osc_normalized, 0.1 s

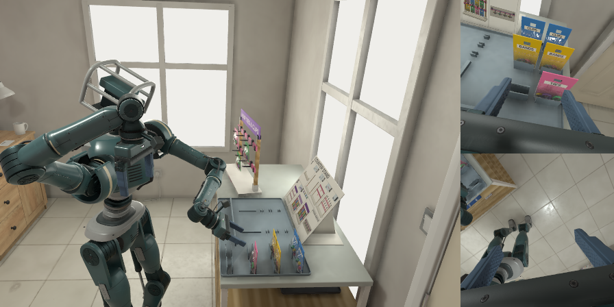R 333 -338 509, 1 0 -100, 0 -100 0, 110. L 540 25 130, 77 32 -55, 38 -92 -1, 78. Base. Camera 815 -1016 933, -28 88 -38, 95 32 3

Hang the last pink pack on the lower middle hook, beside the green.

[0.000, 0.000, 0.000, 0.000, 0.000, 0.000, -1.00, 0.025, -0.068, -0.014, 0.000, 0.000, 0.000, -0.41, 0.000, 0.000, 0.000]
